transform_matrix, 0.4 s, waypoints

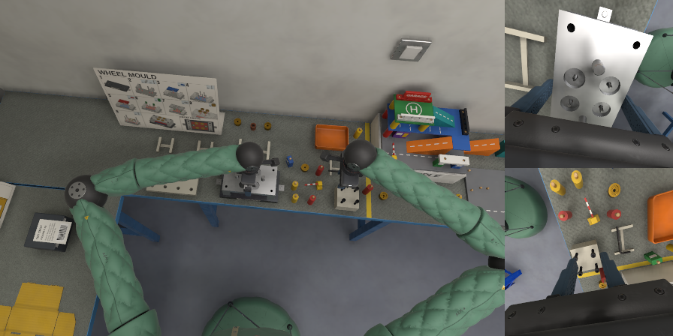R 641 -307 173, 0 0 -100, 99 -11 0, 39. L 676 1 84, 0 0 -100, -99 11 0, 110. Base. Camera 280 -7 1248, 35 0 -94, 0 -100 0
right matrix: 0.112 0.994 0.000 0.641 0.994 -0.112 0.003 -0.307 0.003 0.000 -1.000 0.173; gripper: 0.039
left matrix: -0.105 -0.994 0.000 0.676 -0.994 0.105 0.004 0.001 -0.004 0.000 -1.000 0.084; gripper: 0.110
base: 0.000 0.000 0.000

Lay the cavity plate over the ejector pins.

right matrix: 0.112 0.994 0.000 0.642 0.994 -0.112 0.003 -0.307 0.003 0.000 -1.000 0.172
left matrix: -0.105 -0.994 0.000 0.679 -0.994 0.105 0.004 0.002 -0.004 0.001 -1.000 0.110
